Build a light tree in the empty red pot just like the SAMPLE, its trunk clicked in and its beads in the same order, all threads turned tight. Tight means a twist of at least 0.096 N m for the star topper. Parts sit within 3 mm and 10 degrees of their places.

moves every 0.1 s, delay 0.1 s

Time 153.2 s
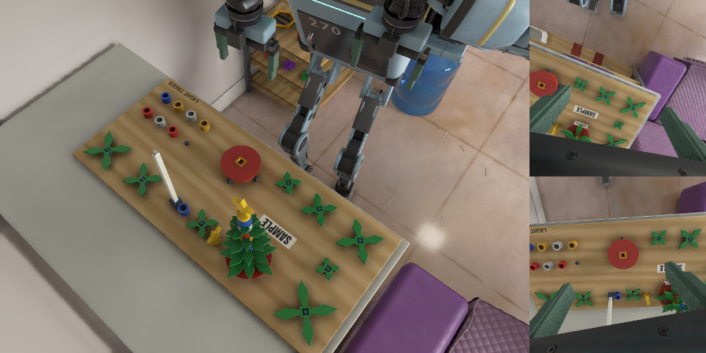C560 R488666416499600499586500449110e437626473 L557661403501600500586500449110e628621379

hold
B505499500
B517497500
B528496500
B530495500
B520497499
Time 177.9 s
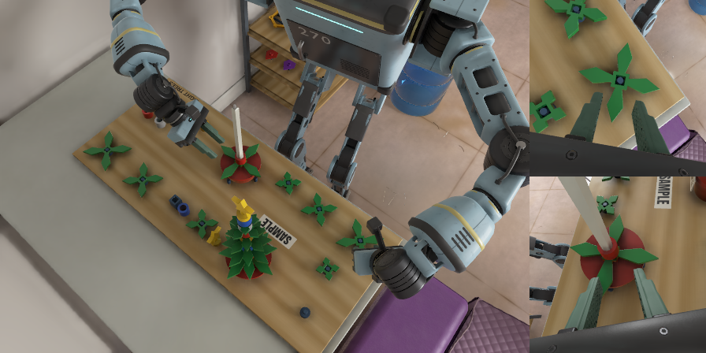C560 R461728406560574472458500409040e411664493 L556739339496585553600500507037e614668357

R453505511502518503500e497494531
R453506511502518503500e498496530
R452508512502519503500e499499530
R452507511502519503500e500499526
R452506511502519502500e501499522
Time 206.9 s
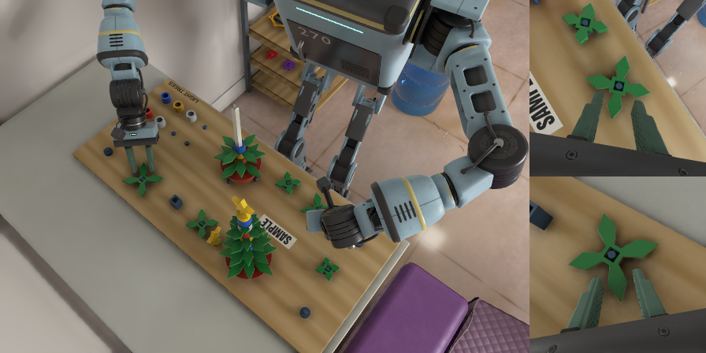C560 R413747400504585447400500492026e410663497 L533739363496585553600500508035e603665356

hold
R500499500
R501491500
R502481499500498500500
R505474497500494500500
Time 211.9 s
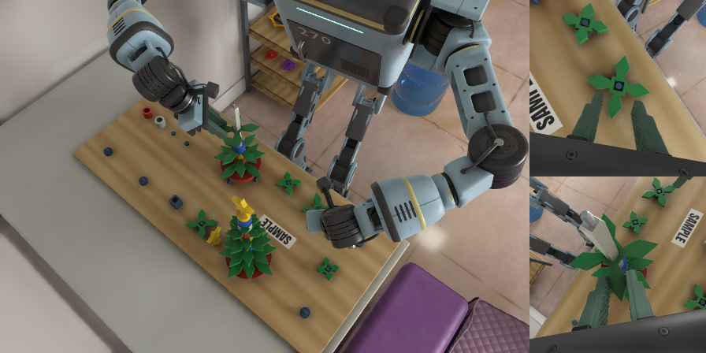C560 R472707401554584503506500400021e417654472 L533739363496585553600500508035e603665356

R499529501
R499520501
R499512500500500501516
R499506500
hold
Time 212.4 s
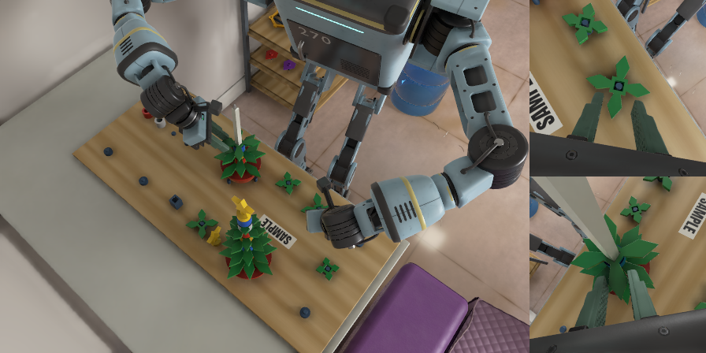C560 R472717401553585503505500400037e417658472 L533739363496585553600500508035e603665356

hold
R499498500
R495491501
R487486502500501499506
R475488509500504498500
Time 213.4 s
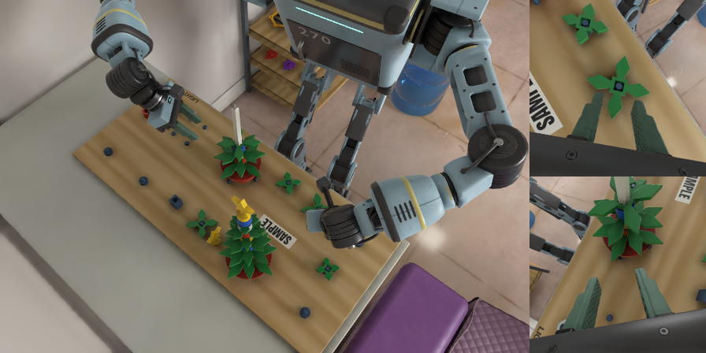C560 R448718416559580491485500401043e411660494 L533739363496585553600500508035e603665356

R464523530499511496500
R464525531499511496500
R465524531499510496500
R466524531499510496500
R468523530499510496500
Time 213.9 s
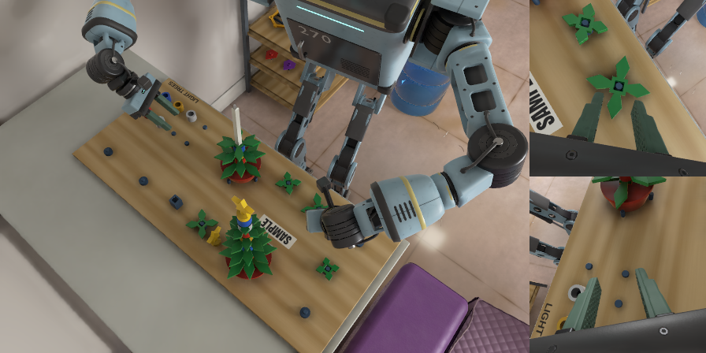C560 R431730431562575479468500405043e411667515 L533739363496585553600500508035e603665356

R470521529499510497500
R477516524499508498500
R485510516500505498500
R492505508500502499500
hold
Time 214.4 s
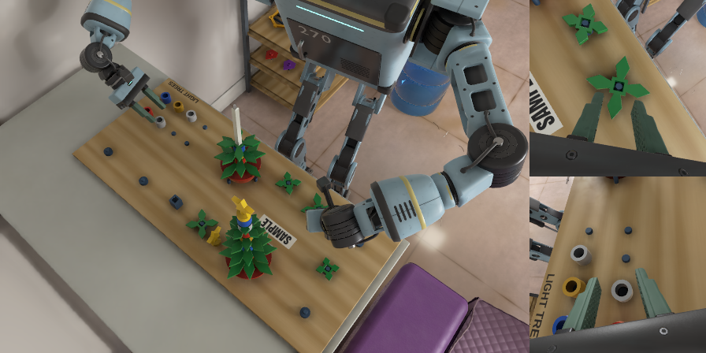C560 R420738441563572470457500410043e413668524 L533739363496585553600500508035e603665356

hold
hold
R501508498
R502516498
R502520498
R501517499500501500500
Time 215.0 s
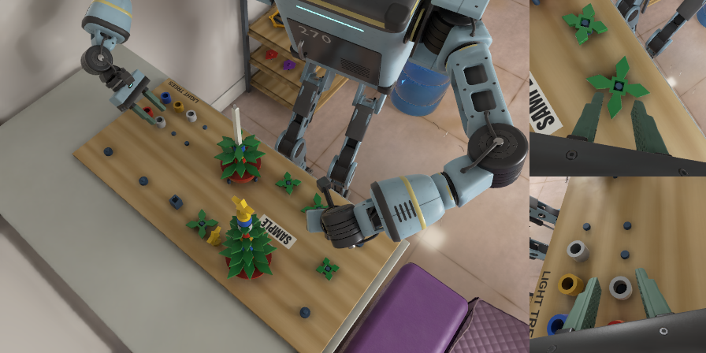C560 R421742441563572470457500410043e412670522 L533739363496585553600500508035e603665356

R501512500
R500506501e499499498
R500503500e499499498
Re499499498
hold
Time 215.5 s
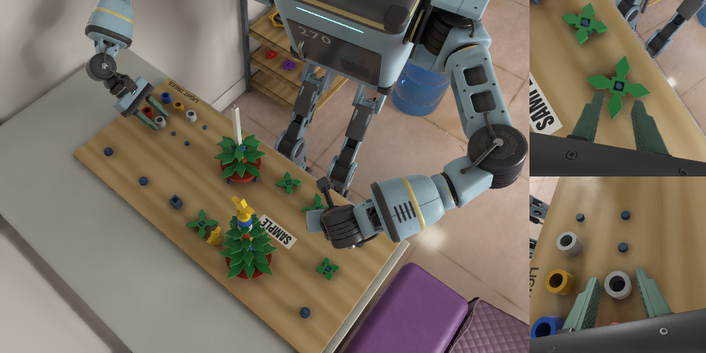C560 R421747441562572470456500410043e412671521 L533739363496585553600500508035e603665356

hold
hold
R500500501500500500473
hold
R500500500
hold
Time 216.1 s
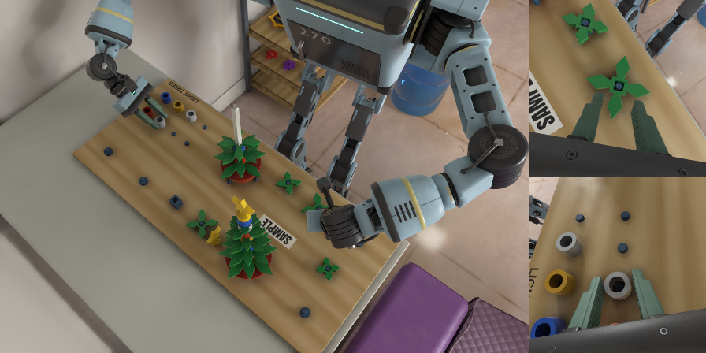C560 R421746441562572470456500410027e412670521 L533739363496585553600500508035e603665356

hold
hold
R500495500
R500486500
R503476498500499500500
R508468494500498500500
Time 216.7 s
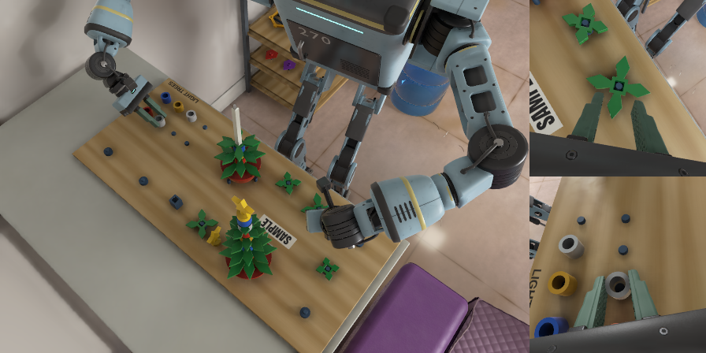C560 R421743441562572470456500410027e412669523 L533739363496585553600500508035e603665356

R514462489500497500500
R521458485500496499500
R525458482500495499500
R528459480500495499500
R529460479500495500500e497488485
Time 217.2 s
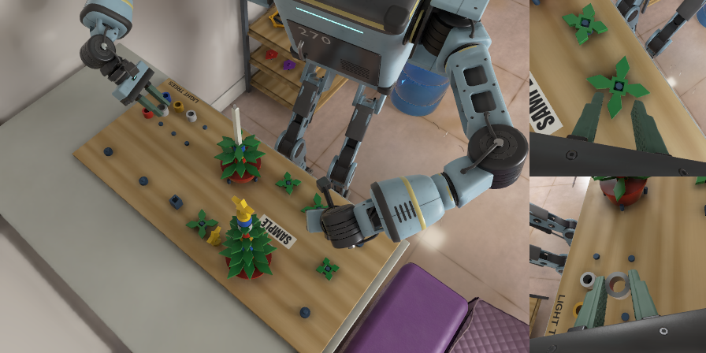C560 R431722434564572474463500407027e412665521 L533739363496585553600500508035e603665356

R530461477500496500500e497487482
R531461477500496500500e497487477
R532463477500495499500
R532464477500495499500
R533463476500496499500
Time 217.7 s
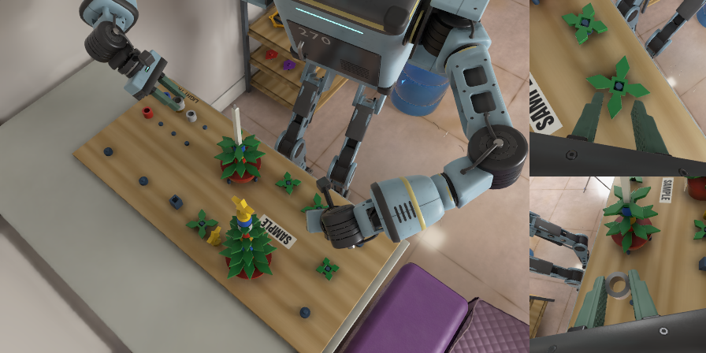C560 R447701422566572480471500404027e410658508 L533739363496585553600500508035e603665356

R532464476500496500500
R533463477499496500500e503482469
R532464478499496500500e506480468
R531465479500496500500e507482468
R525471483500496499500e507486473
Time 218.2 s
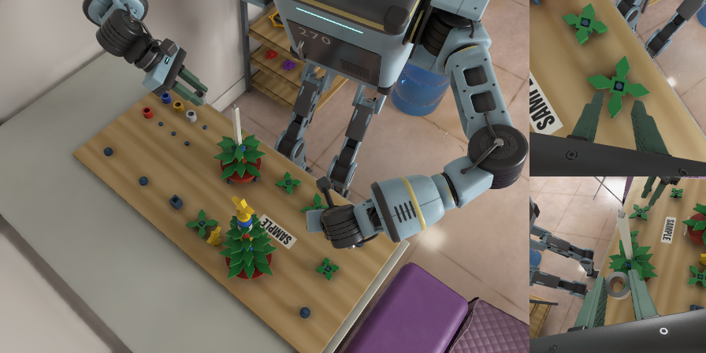C560 R465681409567572485478500402027e412649491 L533739363496585553600500508035e603665356

R519478488e506488482
R511487493500499500500
R505495497
hold
R499500500
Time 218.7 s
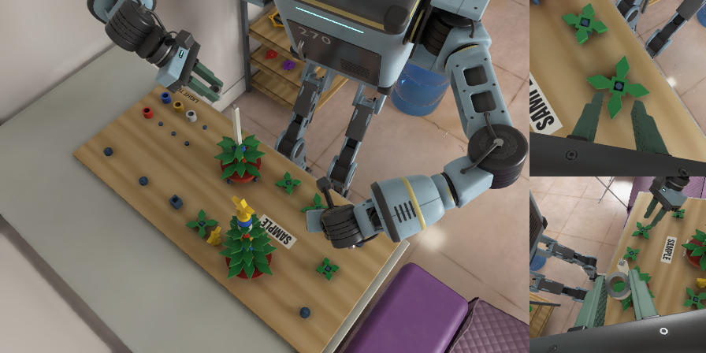C560 R472673405568572488481501402027e414645485 L533739363496585553600500508035e603665356

hold
hold
R505501498 L500508500500501500500
R511501496 L500517501
R517502494 L500521501
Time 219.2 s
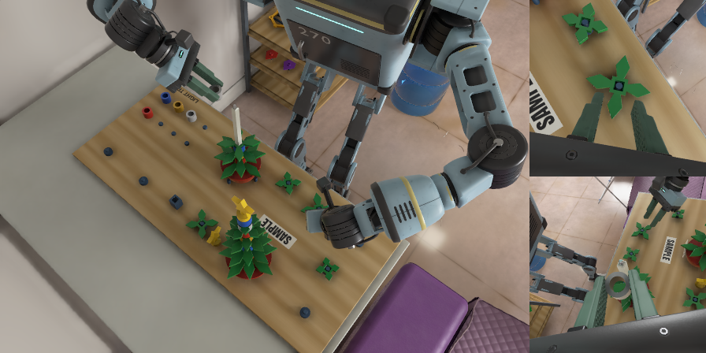C560 R473673404568572487481500402027e414645484 L533741363496585553600500507035e602667356

R520502494 L500518500
R518502495 L499512500
R513502496 L499507500
R507506498
R502511499 L500500500500500500474
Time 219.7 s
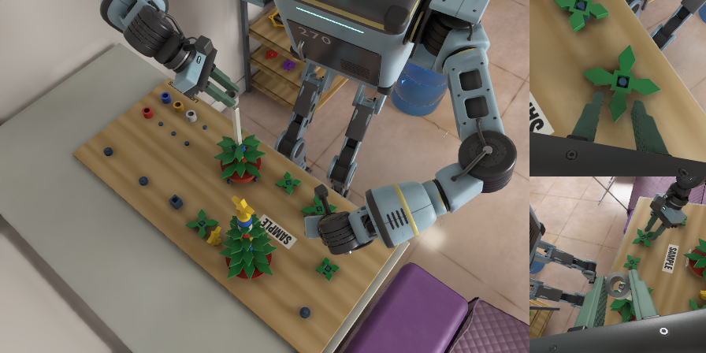C560 R481675401568572487481500402027e416645480 L533748363496585553600500507035e601670356

R500514500
R500515500
R500519500
R500525500e498508501 L500499500
R500534500e498512500 L500491500
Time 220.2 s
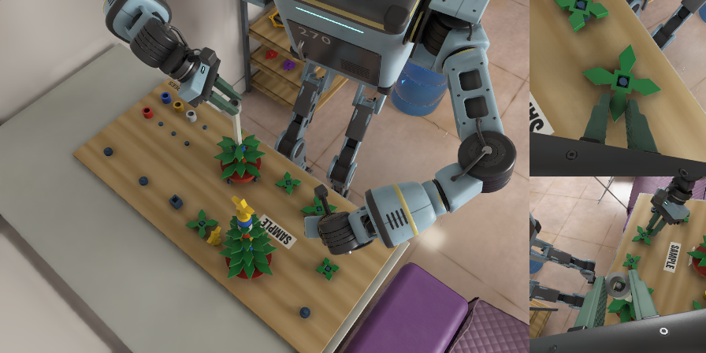C560 R482683401568572487481500402027e415649480 L533748363496585553600500507020e601670356

R500541500e498516499 L499480501500499500500
R500544500e498518499 L495469503500496500500
R499543500e498518500 L490462506500492500500
R500536501e499515499 L483457508500488500500
R500527500 L477452510500486500500
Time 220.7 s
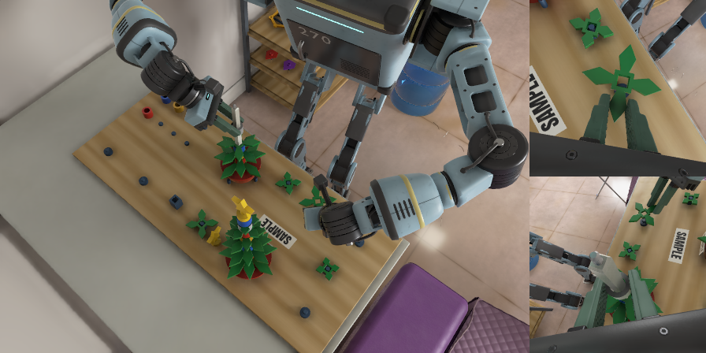C560 R482707401568572487481501402027e414658479 L528732365491585552598500518020e604662356

R500518500 L473450510501486500500e496474501
R500513500500500500516 L472451511501485501500e494472502
L471453512500485501500
L470452512500485501500
R500501500 L470456513501486500500
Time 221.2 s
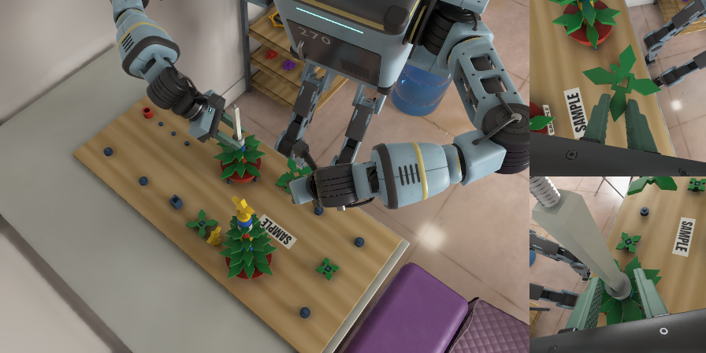C560 R482712401568572487482500402043e414661478 L515708371478585547591500542020e601648357

R499499500 L467455514501486500500
R494492501 L467457515500486500500e482472508
R488486504 L467458517500485500500e481470510
R478490512500502500500 L467462520500485500500e480472511
R470499521500504500500 L468469522500487501500e480477511
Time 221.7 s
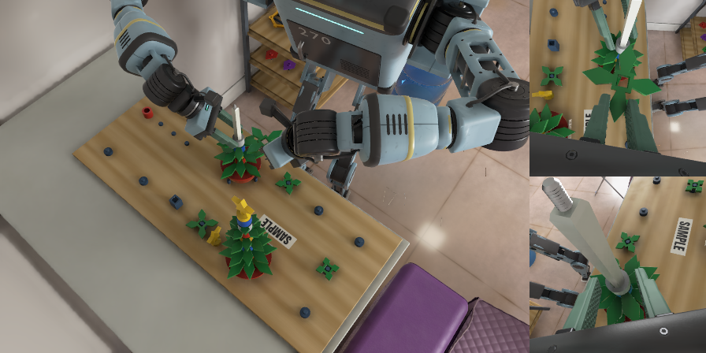C560 R478709402568572487481500402043e413659483 L497685379466585540576500565020e591634362

R465508529500504500500 L474480520500490501500e483482510
R465513533500504500500 L482490516501493500500e488487508
R466515534500505500500 L491495509501496500500e492494504
R468518535500505500500
R470520535500504500500
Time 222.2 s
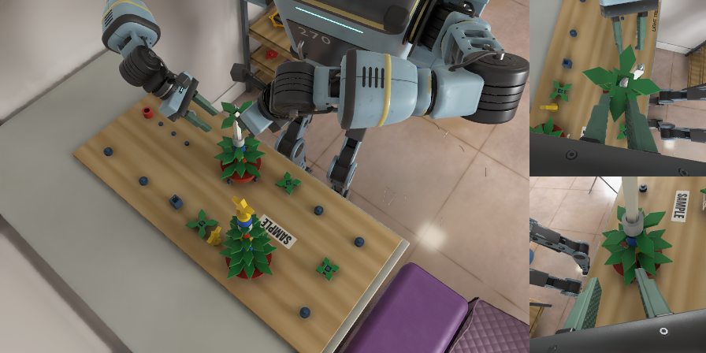C560 R460714419567572481473500404043e410663507 L487677387461585535566500575020e586628365

R470521535500504500500
R471522536500505500500
R472524537500505500500
R474525537501505500500
R474524536501505500500
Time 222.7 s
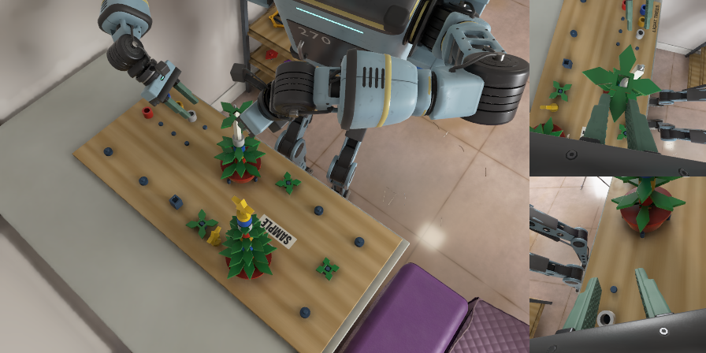C560 R445726438565572475464499407043e413666528 L487677387461585535566500575020e586628365

R476524534500504500500
R478522531500504500500
R484517524500503500500
R489512517500502501500
R495506508
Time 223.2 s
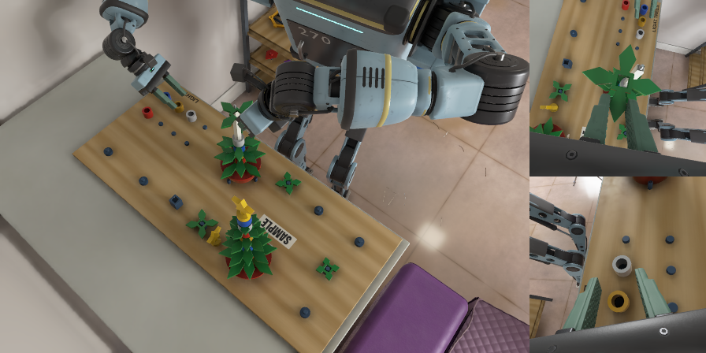C560 R434737454563571470458500409043e418667539 L487677387461585535566500575020e586628365

R498502502
hold
hold
R500508500501501500500 L499501506
R501516500 L497502513
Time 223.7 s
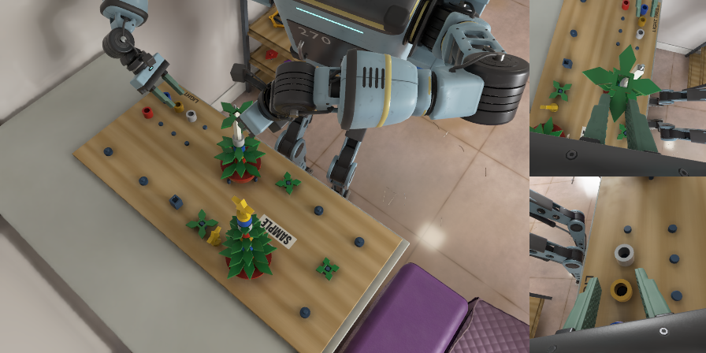C560 R433739455563572470457500410043e417667539 L487678387461585535566500575020e586628365

R501519500 L496503518499499500500
R500517501 L496503520
R500511500 L497503519
R500506500 L498503514
L499507507
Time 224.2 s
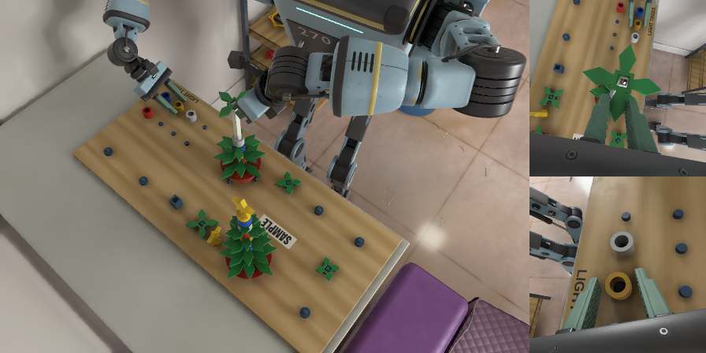C560 R433747455563572470457500410043e416668536 L486679397460585534566501575020e583626367

R500501500500500500473 L500512502
L500515500
L499516499
L499523500e497506498
R500498500 L500530500500499500500e497508497
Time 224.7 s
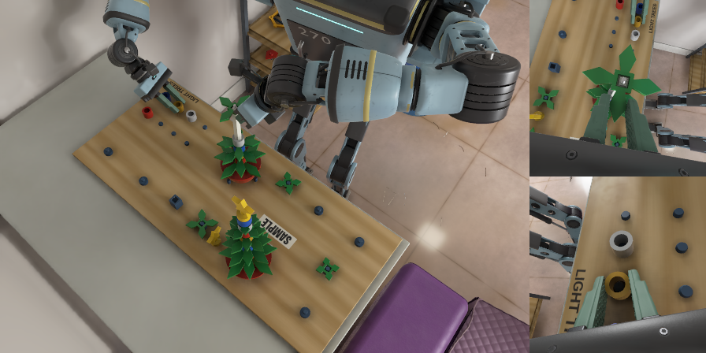C560 R433747455563572470457500410027e416668536 L485688397460585534566500575020e582629366

R500491500 L500540500e495514495
R501481499 L500545499e494518494
R505472496 L500541500e494517495
R510466491 L500531500e494513497
R515461484 L500521499
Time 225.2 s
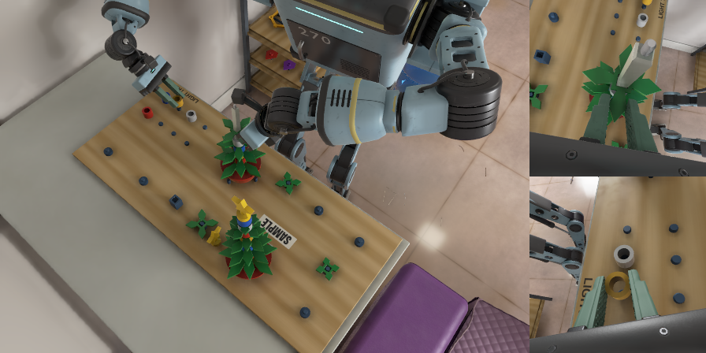C560 R435736453562572470456500410027e418666540 L486708397460585534565500576020e579637363

R519458477 L500514499500500500516
R522458473 L499506500
R523460471
R523462471e491493478 L500500500
R523462470e491490474 L501499499
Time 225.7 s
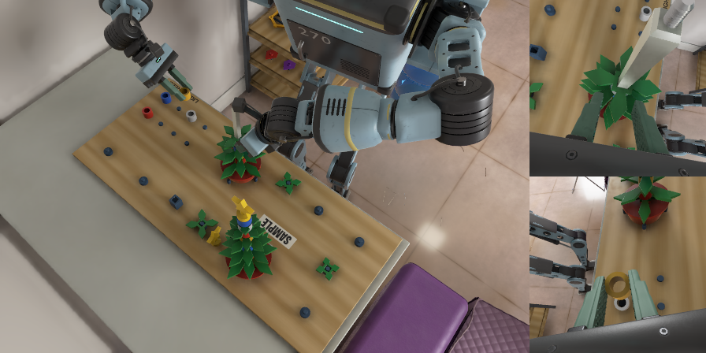C560 R446714439562572470457500410027e415664533 L486712397460585534565500576036e578638363

R524462469e491488471 L504493497
R525463469e492488470 L508487493500501500497
R524463469e494489466 L514492489499506500500
R524463469e495488465 L518502486499512499500
R525464469500500499500e497485463 L520514485498515498500
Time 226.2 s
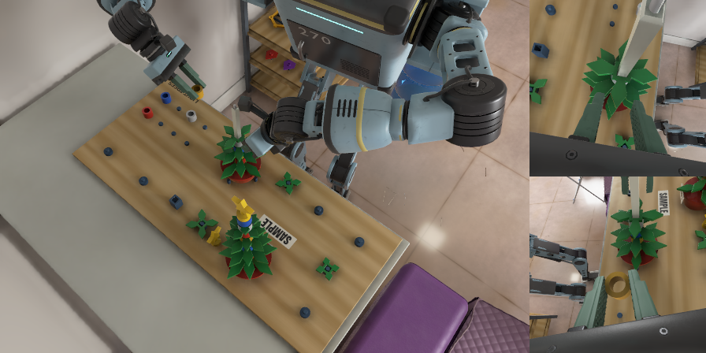C560 R459694423562572470457500410027e411657515 L491709393464586537572501570033e584640361

R525464470e498483464 L520522487498517498500
R524463472e501482466 L519526490498517498500
R522466475e503483468 L519528491498517498500
R518473481e504484475 L519527492497517499500
R512482487 L519529493497517499500
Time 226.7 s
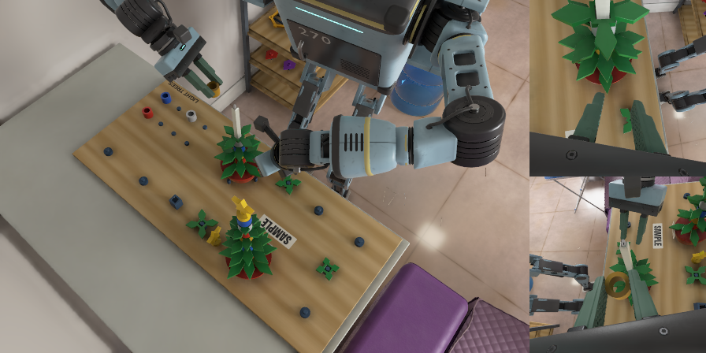C560 R471676409563572470457501410027e411648498 L501722387479588542590501544033e586650358

R506490494 L518528494497517498500
L518529494497517498500
L517527495497516499500
L516524495498514500500
L513518496498511500500e498505500
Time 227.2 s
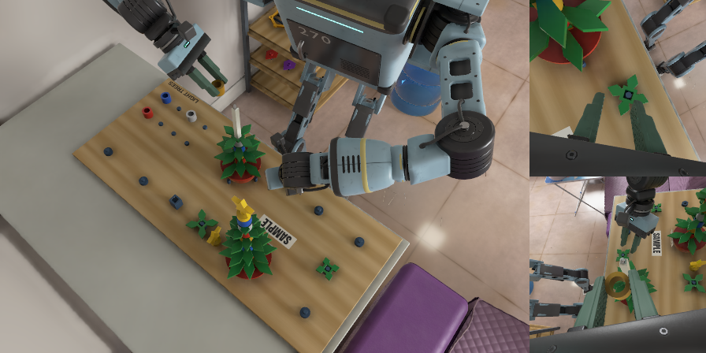C560 R473673408563572470456501410027e412647496 L511736384493590543599500515033e586659357

L509512498498508500500e498502500
L503506499499504500500
hold
hold
hold
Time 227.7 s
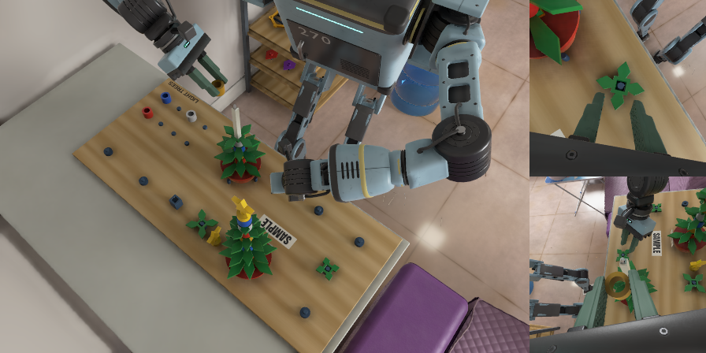C560 R473673408563572470456501410027e412647496 L513740383496591542600500508033e586660357

R505501496
R510501492
R515502488
R517502487
R516502489
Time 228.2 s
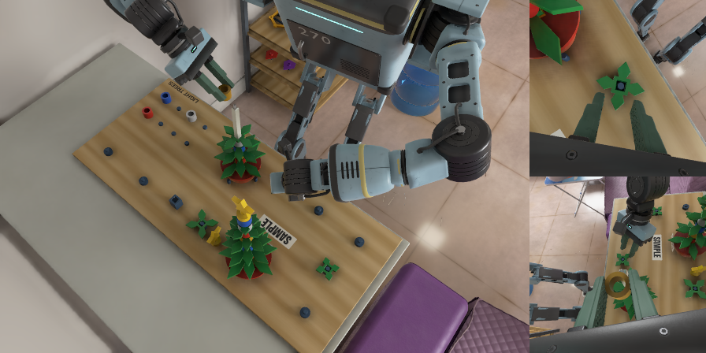C560 R479674403563572470457501410027e413646490 L513740383496591542600500508033e586660357

R512502491
R506506495
R502512498
R500515500e499504501
R500516501e499504501
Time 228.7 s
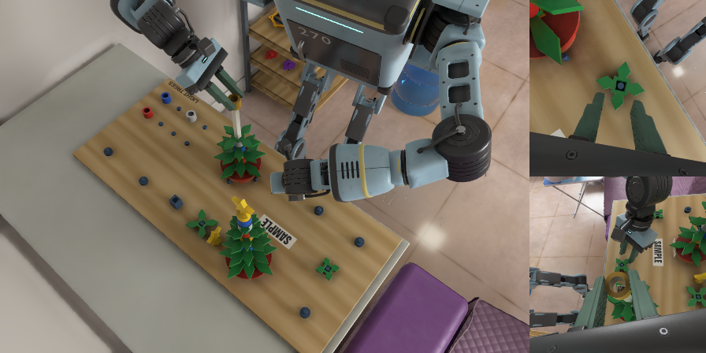C560 R482679401563572470456501410027e413647486 L513740383496591542600500508033e586660357

R500520500e499506500
R500528500e498509500
R499538500
R499542500 L500499500
R500539501
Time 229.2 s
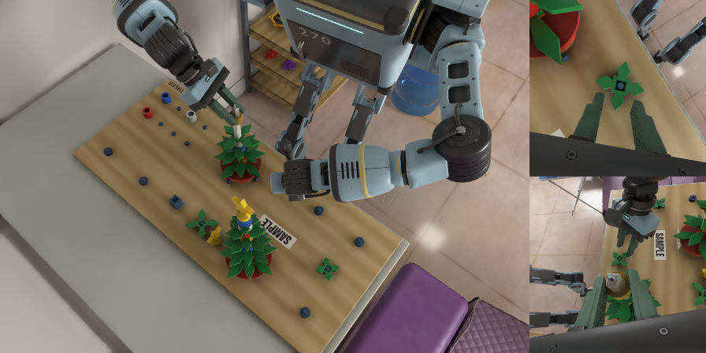C560 R482697401563572470457501410027e412654486 L513740383496591542600500508033e586660357

R500530501
R500521500
R500514500500500500516
R500506500
hold
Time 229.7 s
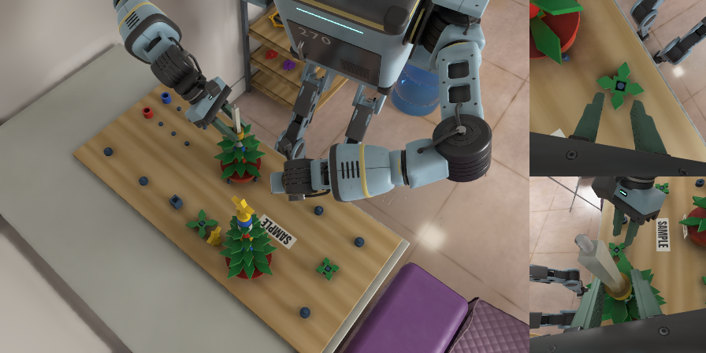C560 R482706401563572470457501410043e412658486 L513740383496591542600500508033e586660357

hold
R499498500
R495493501500501501500
R488487502500502501500
R479489500501507502500
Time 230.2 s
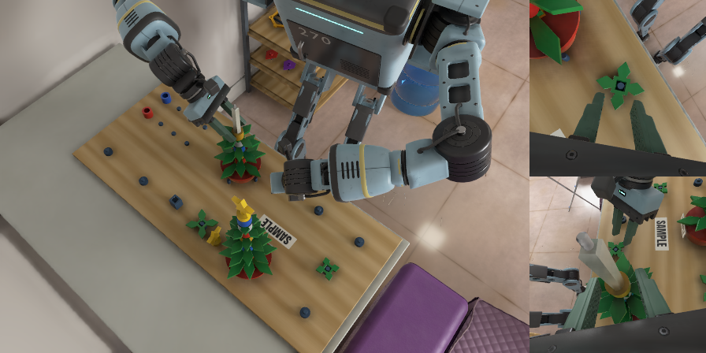C560 R478702401561572469454500411043e412657488 L513740383496591542600500508033e586660357

R472496495502512503492e499490511
R469505488503515504500e500490506
R470510483503517504500
R474516480504517505500
R477520478504517505500
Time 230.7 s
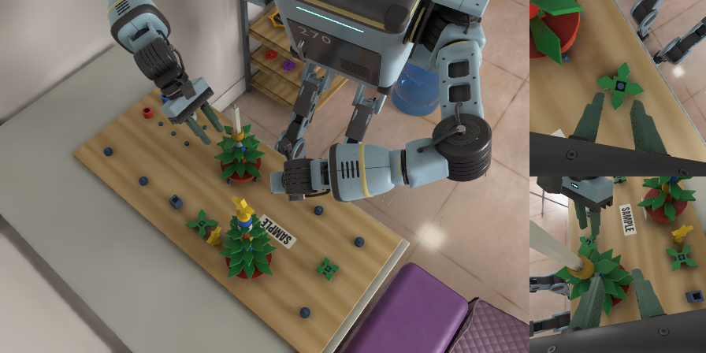C560 R464706395547578458433501426035e412654490 L513740383496591542600500508033e586660357

R482522476504517504500
R485524476504517504500
R487525476504517504500
R490526476504517503500e509496473
R493527476505517503500
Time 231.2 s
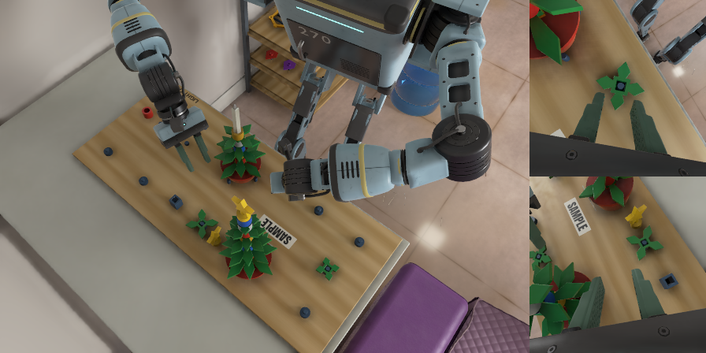C560 R456720381526584453412501453035e415652478 L513740383496591542600500508033e586660357

R494526477505517503500
R497527477505517503500
R499528478505517502500
R501526479504517502500
R501523481504515502500
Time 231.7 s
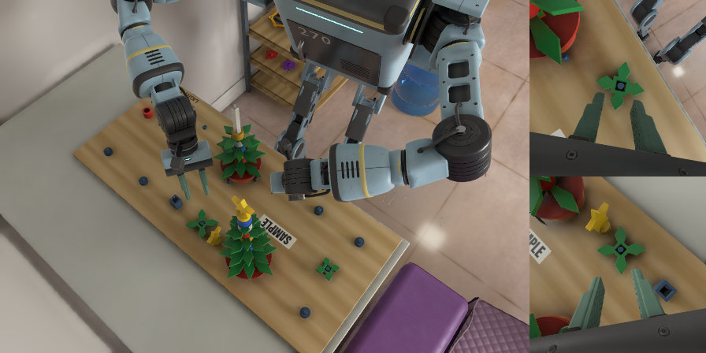C560 R455733369509589455402500480035e423654461 L513740383496591542600500508033e586660357

R502518486503511501500
R502512491503508500500
R501507496501505500500
hold
R500500500500500500500
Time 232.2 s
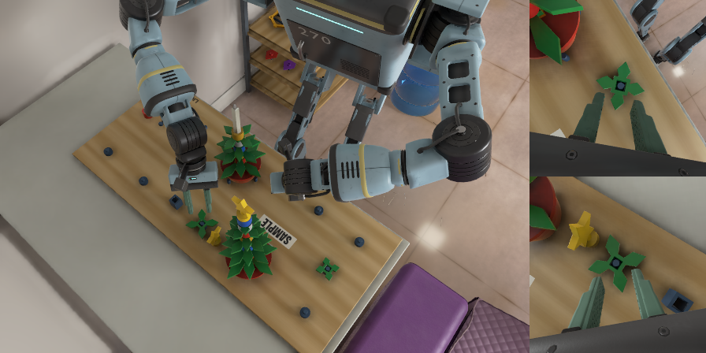C560 R455739365503590457400500493035e427657454 L513740383496591542600500508033e586660357

hold
hold
R500508501e502501497
R500515501
R500518501
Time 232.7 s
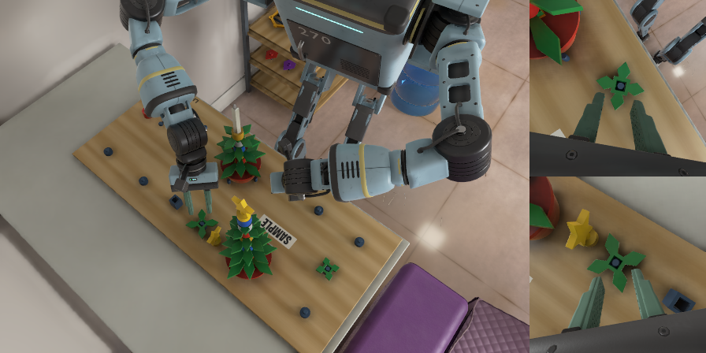C560 R455743365503591458400500492035e428658453 L513740383496591542600500508033e586660357

R500516501
R500512501
R500506500
hold
hold
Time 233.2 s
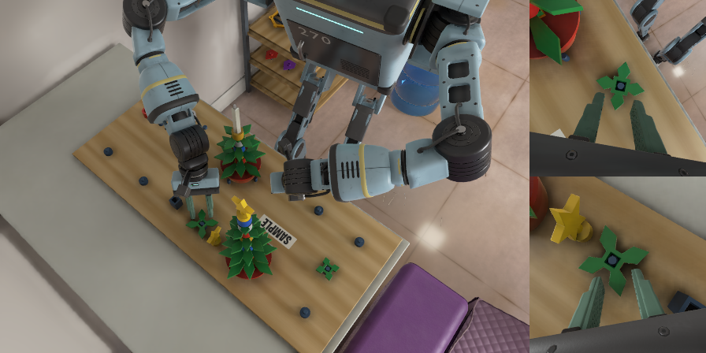C560 R455747365503591458400500492035e428661452 L513740383496591542600500508033e586660357

R499500500500500500474
hold
hold
hold
R500498500
R501491500500499500500
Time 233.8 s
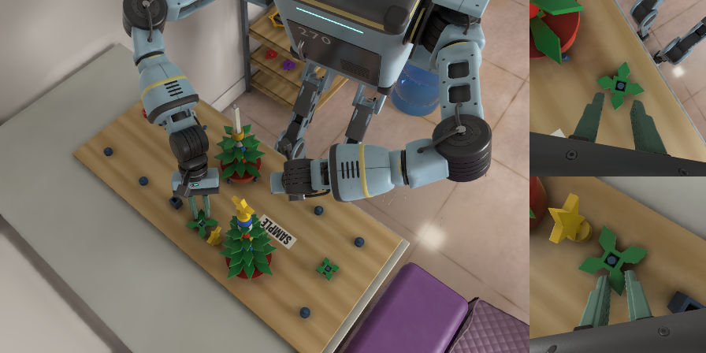C560 R455747365503591458400500492019e428661452 L513740383496591542600500508033e586660357

R501482501500498500500
R502476504500493500500
R504473507500488500500
R505472510500485500500
R505471511500483500500
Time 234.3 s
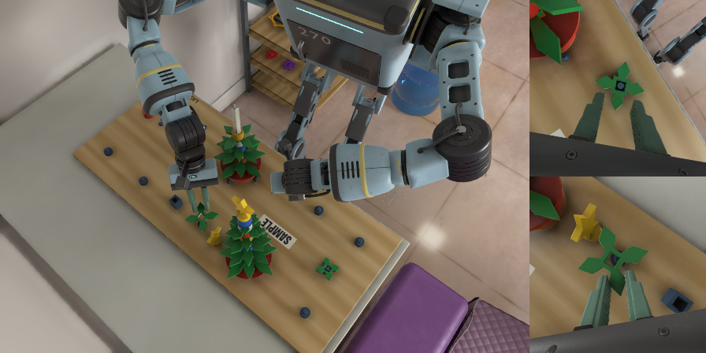C560 R456736367508591458402500480019e425655457 L513740383496591542600500508033e586660357

R506471511500481500500
R505471511501481500500e493489514
R505471512501481499500e494491512
R505471511500481499500e494494512
R505472511500481500500e495494511
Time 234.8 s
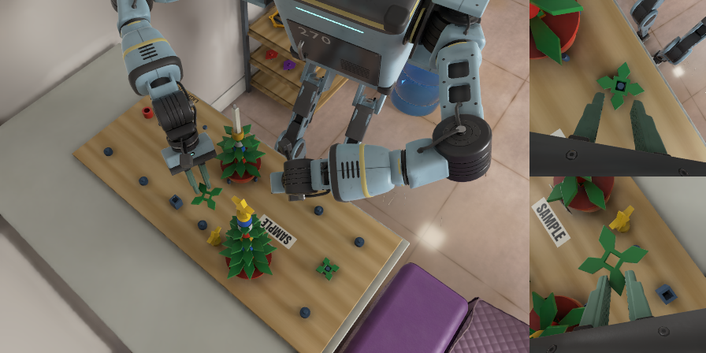C560 R459719374523591465416500445019e421651465 L513740383496591542600500508033e586660357

R505471511500481500500
R505470511500481500500
R504470511500481500500
R503470511500481500500
R503470510500481500500
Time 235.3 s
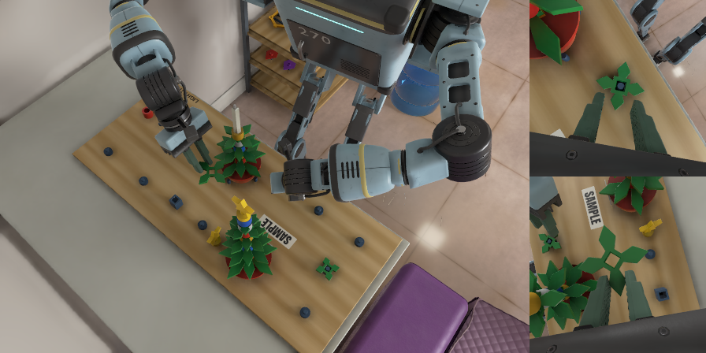C560 R462704380533591474438500422019e420648468 L513740383496591542600500508033e586660357

R503470509500482500500
R503470509500482500500
R502470509500481500500
R502470509500481500500e506488494
R502470508501481499500
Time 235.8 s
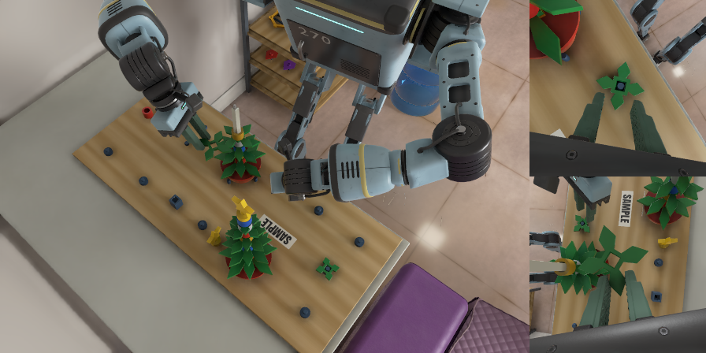C560 R463688385540591486468499405019e421643467 L513740383496591542600500508033e586660357

R503471509501482500500
R506476513500482500500
R510483516500483500500
R510492515500487500500
R508498512500491500500
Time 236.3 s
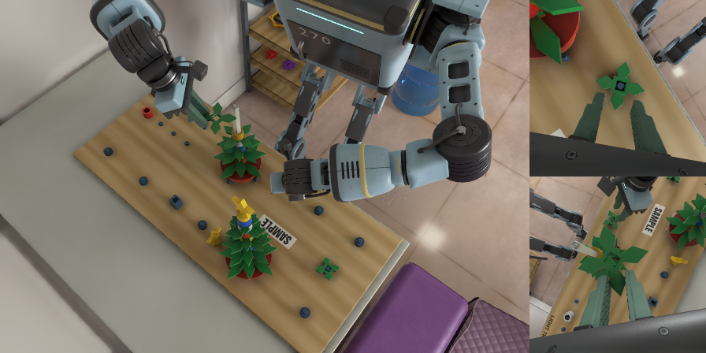C560 R467676392542591500501500400019e423640465 L513740383496591542600500508033e586660357

R504501506
R502501502
hold
hold
R506501507
